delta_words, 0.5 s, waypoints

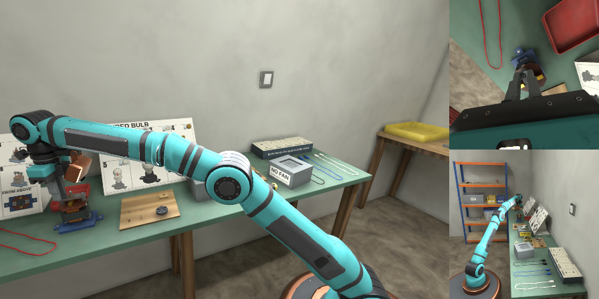R -515 399 550, 0 100 0, -9 0 100, 15. Camera 521, 1 39 92, 100 -2 0

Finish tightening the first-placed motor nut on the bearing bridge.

R right 15 up 27 away 6 ccw 35
